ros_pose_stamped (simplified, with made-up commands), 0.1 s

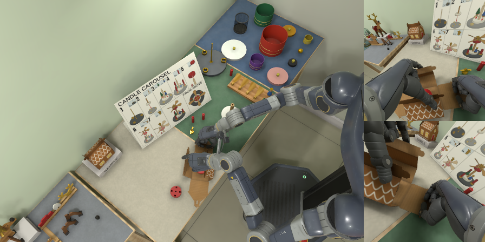R 524 -98 -4, 1 35 -94, 100 0 1, 0, tips 18 36 105, 18 58 107, 7 44 73, -10 40 64, -22 39 59. L 550 -9 102, 12 -33 -94, -97 -23 -4, 72, tips 16 12 122, 15 -106 123, 6 -44 74, -10 -40 66, -21 -39 59. Base. Camera 469 409 1363, 13 -41 -90, -98 -18 -5
right_pose: {position: {x: 0.5244, y: -0.0980, z: -0.0041}, orientation: {x: -0.695, y: -0.697, z: -0.127, w: 0.122}}
right_gripper: {position: 0.0000}
right_thumb: {thumb_x: 0.0183, thumb_y: 0.0360, thumb_z: 0.1050}
right_index: {index_x: 0.0185, index_y: 0.0582, index_z: 0.1066}
right_middle: {middle_x: 0.0067, middle_y: 0.0435, middle_z: 0.0728}
right_ring: {ring_x: -0.0096, ring_y: 0.0400, ring_z: 0.0643}
right_little: {little_x: -0.0215, little_y: 0.0387, little_z: 0.0586}
left_pose: {position: {x: 0.5496, y: -0.0088, z: 0.1017}, orientation: {x: 0.769, y: -0.614, z: 0.151, w: 0.093}}
left_gripper: {position: 0.0723}
left_thumb: {thumb_x: 0.0156, thumb_y: 0.0125, thumb_z: 0.1224}
left_index: {index_x: 0.0155, index_y: -0.1059, index_z: 0.1235}
left_middle: {middle_x: 0.0065, middle_y: -0.0437, middle_z: 0.0739}
left_ring: {ring_x: -0.0097, ring_y: -0.0400, ring_z: 0.0662}
left_little: {little_x: -0.0210, little_y: -0.0387, little_z: 0.0593}
base: {forward: 0.0000, left: 0.0000, turn_left: 0.000}

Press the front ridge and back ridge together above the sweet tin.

right_pose: {position: {x: 0.5238, y: -0.0982, z: -0.0074}, orientation: {x: -0.696, y: -0.696, z: -0.124, w: 0.123}}
right_gripper: {position: 0.0027}
right_thumb: {thumb_x: 0.0174, thumb_y: 0.0350, thumb_z: 0.1056}
right_index: {index_x: 0.0179, index_y: 0.0593, index_z: 0.1076}
right_middle: {middle_x: 0.0067, middle_y: 0.0436, middle_z: 0.0730}
right_ring: {ring_x: -0.0096, ring_y: 0.0400, ring_z: 0.0642}
right_little: {little_x: -0.0213, little_y: 0.0387, little_z: 0.0587}
left_pose: {position: {x: 0.5360, y: -0.0090, z: 0.1054}, orientation: {x: 0.769, y: -0.615, z: 0.151, w: 0.093}}
left_gripper: {position: 0.0720}
left_thumb: {thumb_x: 0.0155, thumb_y: 0.0123, thumb_z: 0.1225}
left_index: {index_x: 0.0154, index_y: -0.1058, index_z: 0.1235}
left_middle: {middle_x: 0.0065, middle_y: -0.0438, middle_z: 0.0739}
left_ring: {ring_x: -0.0098, ring_y: -0.0400, ring_z: 0.0662}
left_little: {little_x: -0.0208, little_y: -0.0386, little_z: 0.0593}
